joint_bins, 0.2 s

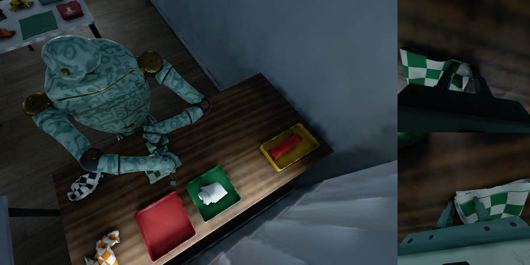R joints 94 -13 -112 56 -102 85 43, 480 101 21, -13 0 -99, 0 -100 0, 44. L joints 68 33 -88 127 89 -114 130, 363 98 19, 12 0 -99, -1 100 0, 44. Torso joints 256. Base. Camera 763 118 1005, -37 21 -91, 50 87 0

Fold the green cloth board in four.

128 129 128 130 128 127 129 102 128 127 128 127 128 128 129 103 128 128 128 128
